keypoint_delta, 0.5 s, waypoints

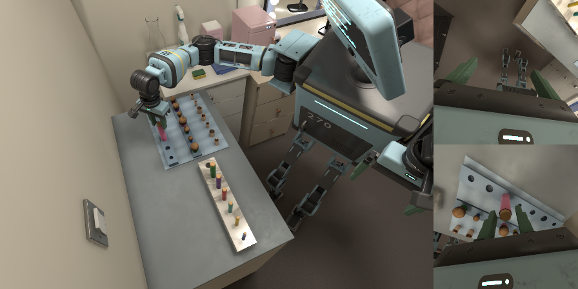R -240 690 590, 0 100 0, -91 0 41, 38. L 361 474 204, 0 100 0, -73 0 69, 110. Base. Camera 818, -1 82 58, 100 1 0

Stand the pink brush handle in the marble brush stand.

R500521501465500516535500485 L500500500 B500500500
